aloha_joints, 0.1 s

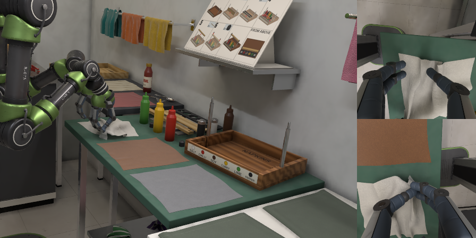R joints -27 -16 139 -17 -87 -158, 366 -111 41, -1 0 -100, -100 0 1, 0, tips 0 -7 141, 12 -4 143, -12 4 144. L joints -31 -9 134 -19 -89 -155, 389 77 41, -1 0 -100, 100 0 -1, 41, tips 0 29 146, 12 -30 147, -12 -28 147. Torso joints 558. Base. Camera -183 -1454 532, 53 80 -28, 84 -53 10
[-0.538, -0.165, 2.332, -0.330, -1.555, -2.705, 0.33, 0.000, 0.029, 0.146, 0.012, -0.030, 0.147, -0.012, -0.028, 0.147, -0.469, -0.271, 2.424, -0.291, -1.520, -2.756, 0.00, 0.000, -0.007, 0.141, 0.012, -0.004, 0.143, -0.012, 0.004, 0.144, 0.558, 0.000, 0.000, 0.000]

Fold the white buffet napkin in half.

[-0.537, -0.185, 2.304, -0.330, -1.510, -2.690, 0.31, 0.000, 0.029, 0.146, 0.012, -0.028, 0.147, -0.012, -0.028, 0.147, -0.469, -0.271, 2.424, -0.291, -1.520, -2.756, 0.00, 0.000, 0.007, 0.134, 0.012, -0.015, 0.137, -0.012, -0.008, 0.139, 0.558, 0.000, 0.000, 0.000]
